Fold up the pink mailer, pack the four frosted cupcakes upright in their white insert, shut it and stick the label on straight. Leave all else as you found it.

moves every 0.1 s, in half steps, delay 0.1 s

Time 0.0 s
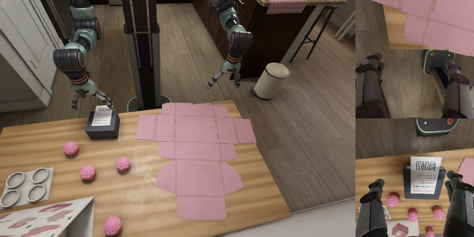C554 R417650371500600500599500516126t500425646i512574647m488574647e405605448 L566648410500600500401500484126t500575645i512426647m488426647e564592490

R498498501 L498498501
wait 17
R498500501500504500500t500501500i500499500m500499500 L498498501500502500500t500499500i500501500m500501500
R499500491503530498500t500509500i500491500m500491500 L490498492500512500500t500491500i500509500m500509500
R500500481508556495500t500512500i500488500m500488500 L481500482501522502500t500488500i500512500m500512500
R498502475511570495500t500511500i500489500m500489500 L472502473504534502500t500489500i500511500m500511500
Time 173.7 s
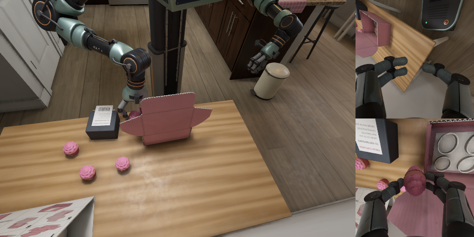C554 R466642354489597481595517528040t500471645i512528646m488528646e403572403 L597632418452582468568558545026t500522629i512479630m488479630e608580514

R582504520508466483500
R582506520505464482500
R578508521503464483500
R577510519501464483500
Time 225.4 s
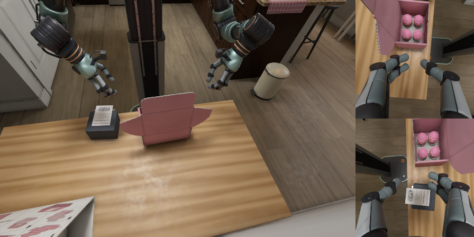C554 R442620374546588511521501402056t500463646i512536647m488536647e377596431 L540617381454588489476499597024t500521646i512480646m488480646e562600459

hold
R502498489t500502500i500498500m500498500 L503500491
R504498473t500510500i500490500m500490500 L505500475
R506498455t500512500i500488500m500488500 L508502461
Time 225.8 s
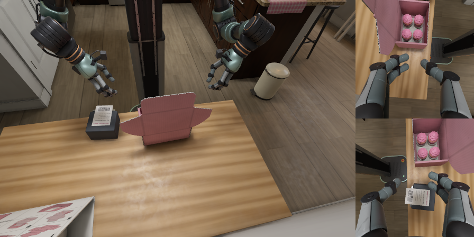C554 R443620373545588511521501402056t500463646i512536647m488536647e378597431 L541618381454588489475499597024t500521646i512480646m488480646e562600458

R511498440t500512500i500488500m500488500 L510506453
R518498421t500502500i500498500m500498500 L513508444
R523498411t500506499i500496499m500495499 L513510439
R523498408t500501500i500499500m500499500 L502510441
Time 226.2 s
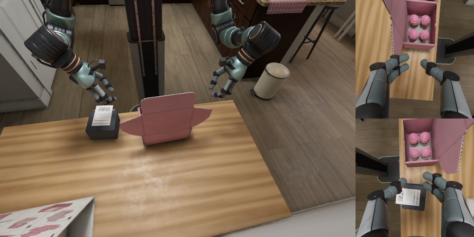C554 R446620357546588511522501402033t500474646i512525647m488525647e393601416 L543619368454588490476499597024t500521646i512480646m488480646e557600444

R524498413t500506499i500496499m500495499 L489508447
R532502429t500502500i500498500m500497500 L479508461
R542506451t500502500m500498500 L476510475
R541514475t500506498i500496499m500496499 L478516488
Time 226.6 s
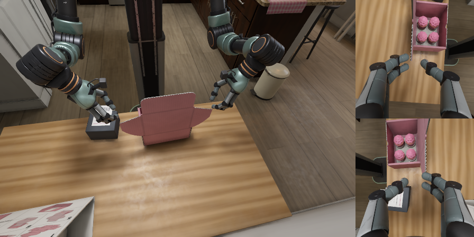C554 R452621339546588512522502402025t500479645i512522646m488521646e408599403 L541622357454588490476499597024t500521646i512480646m488480646e550599436

R533518495t500501500i500500501m500499500 L483520497
R525524505t500504499i500497499m500496499 L486524500
R519530507t500497501i500500501m500501501 L487524499
R512530504 L490520499
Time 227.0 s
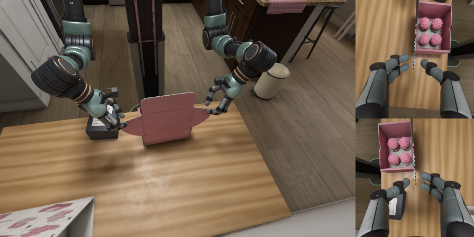C554 R458625337545588511522501402021t500481644i512521646m488519646e413600404 L537626356454588489476499597024t500521646i512480646m488480646e546600436

R507524503 L493516500
L496510501
R501502504
hold
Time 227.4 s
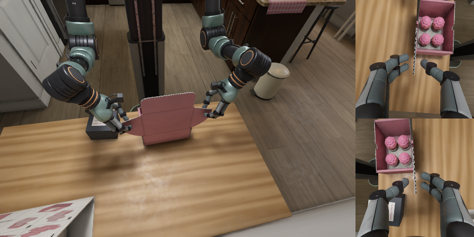C554 R460630338545588511521501402024t500479645i512520647m488520647e415601406 L536630355454588489476499597024t500521646i512480646m488480646e544600436

hold
hold
hold
Rt500504500i500495500m500495500 Lt500494500i500505500m500504500
hold
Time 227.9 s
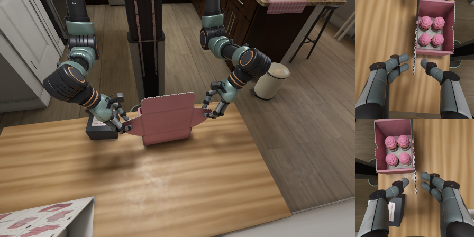C554 R460630338545588511521501402024t500479645i512520647m488520647e415601406 L536630356454588489476499597023t500521646i512480646m488480646e544600436

Ri500494500m500495500 Lt500494500m500504500
Rt500504501i500494500m500494500 Lt500494500i500505500m500504500
Rt500504501i500494500m500495500 Lt500494500i500505500m500504500
Rt500505500i500494500m500494500 Lt500494500i500505500m500504500
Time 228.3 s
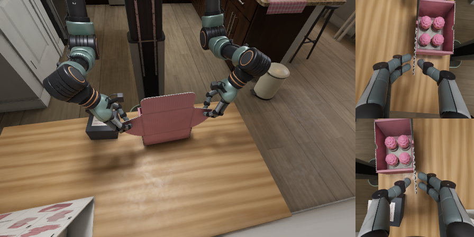C554 R460630338545588511521501402011t500485646i512513647m488513647e415601406 L536630356454588489476499597009t500512646i512487647m488486646e544600436

Rt500506500i500494500m500494500 Lt500494500i500505500m500504500
Rt500506500i500494500m500494500 Lt500495500i500505500m500504500
Rt500505500i500494500m500494500 Li500505500m500504500
Rt500502499i500498499m500498499 L499498503t500500499i500500499m500505500
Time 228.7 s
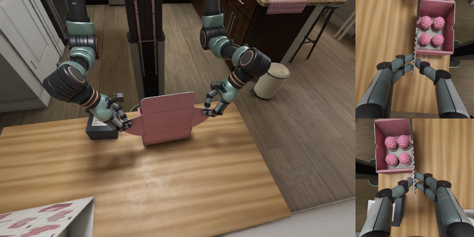C554 R460630338545588511521501402000t500490646i512507648m488507647e415601406 L536630356454588489476499597000t500508646i512491647m488490647e544600436

Rt500510495i500492496m500492496 L499498503t500493497i500504498m500503499
Rt500520489i500485492m500485492 Lt500483491i500512494m500510495
Rt500526484i500480489m500480489 Lt500474485i500519491m500516491
Lt500474484i500520490m500519490
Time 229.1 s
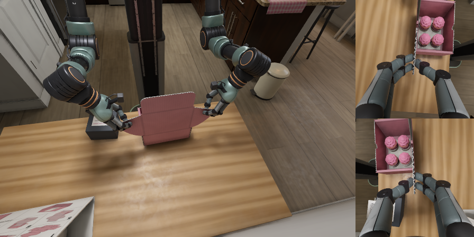C554 R460630338545588511521501402000t500492645i512506646m488506646e415601406 L536630356454588489476499597000t500505645i512492646m488491646e544600436

Ri500480489 Li500520490
Rt500524486
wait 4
R499496506503506501500 L499498506503492501500
R499496513510520501500 L496496512509480503500
R498498518516528502500 L495496518515472505500
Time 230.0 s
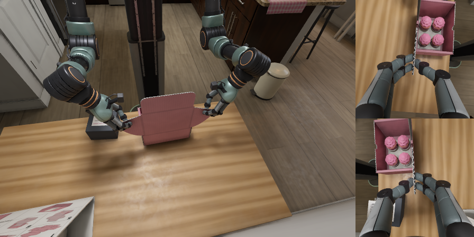C554 R460630338546588511518503402000t500492645i512506646m488506646e415601407 L536630356454588489471497596000t500505645i512492646m488491646e544601437

R499498520517530503500 L493498519518470505500
R499498520517532503500 L490498518518468505500
R501496521517532503500 L489498517515468505500
R503498519518532502500 L488498515515468505500
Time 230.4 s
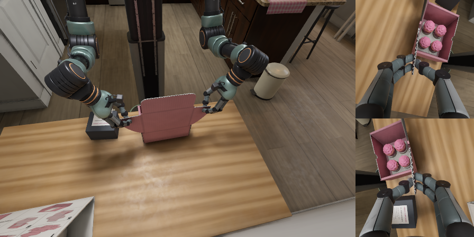C554 R460630342546588510494515401000t500492645i512505646m488507646e414602410 L534630360454588489451485586000t500505645i512492646m488490646e544602441

R505498518518532502500 L487498516516468506500
R508498519517532501500 L485498514516468506500
R509498521516530502500 L484500513516468506500
R510500519518530502500i500482491m500479489 L483500514518468505500
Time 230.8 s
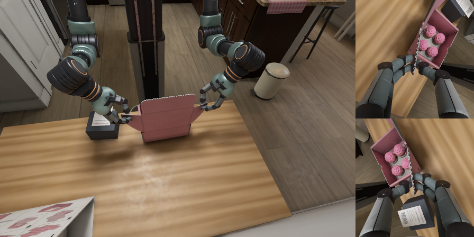C554 R460630345546588511474525407000t500492645i512505646m488507646e414603412 L533630362454588488435475571000t500505645i512493646m488490646e542603443

R511500517518532502500 L482502512518470505500
R513500516518532502500 L482502509517470508500
R514502517518532502500 L482504509517468508500
R515502516518532502500 L479504509519468507500i500517492m500520490
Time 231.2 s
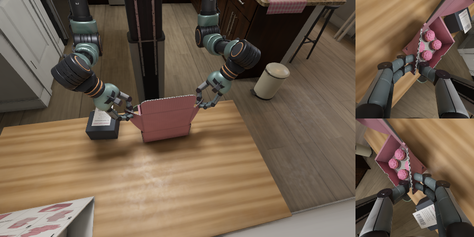C554 R462629348547588511453535419000t500491645i512505646m488507646e416604415 L530629364453588488421465551000t500506645i512493646m488490646e540603444

R514504515518530502500 L479506509518470505500
R516504513519532504500 L478506507518468505500
R517504515519532504500 L478506507519468507500
R517506515518532502500t500526484i500484492m500480490 L480508506519468507500
